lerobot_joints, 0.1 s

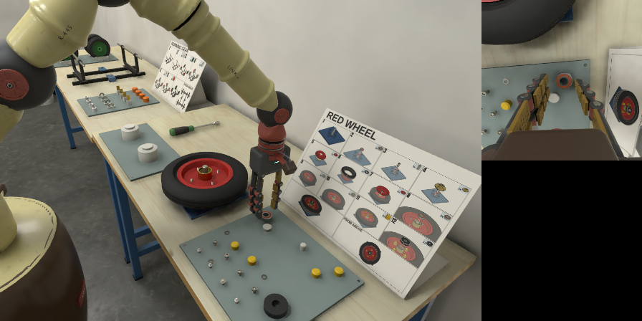R joints -9 49 -13 101 0 44 -102, 676 102 46, -1 0 -100, 94 35 -1, 47. Torso joints 231. Base. Camera 461 -579 612, 18 84 -52, 98 -19 3
{"j1.pos": -8.8, "j2.pos": 49.1, "j3.pos": -13.3, "j4.pos": 100.5, "j5.pos": 0.4, "j6.pos": 43.8, "j7.pos": -102.1, "grip.pos": 36, "t1.pos": 231.3, "forward.pos": 0.0, "left.pos": 0.0, "turn_left.pos": 0.0}

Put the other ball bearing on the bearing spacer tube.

{"j1.pos": -8.9, "j2.pos": 50.0, "j3.pos": -12.7, "j4.pos": 100.0, "j5.pos": 0.4, "j6.pos": 42.4, "j7.pos": -102.1, "grip.pos": 36, "t1.pos": 231.4, "forward.pos": -0.1, "left.pos": 0.1, "turn_left.pos": 0.0}
